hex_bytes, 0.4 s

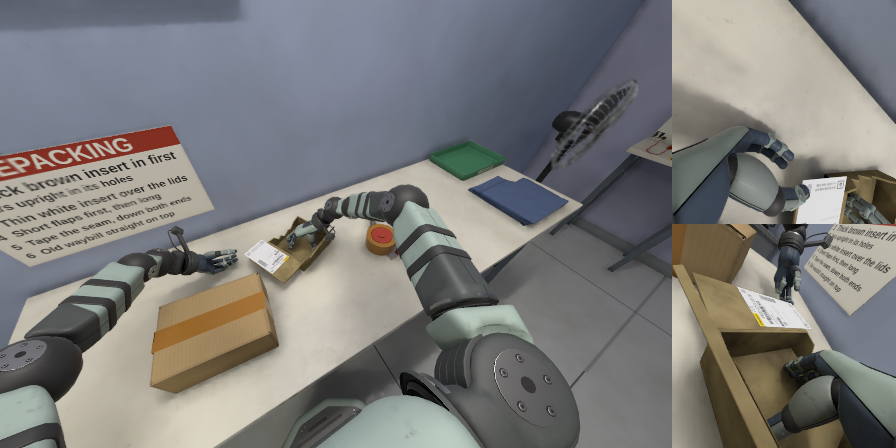R -115 635 491, -10 98 -19, -99 -8 12, 81, tips 13 -12 101, 18 88 105, 4 90 105, -10 90 102. L -328 588 426, 82 21 52, 31 -94 -11, 30, tips 13 -18 104, 20 -61 105, 5 -61 105, -8 -34 55. Base. Head -30 46. Camera 648, 0 72 69, 100 0 0

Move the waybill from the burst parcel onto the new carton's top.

8038037FF8008008000008008008008008008008008008008008008007C881E8AF8008008009EF800800800800800800800800800800800800800800800800800
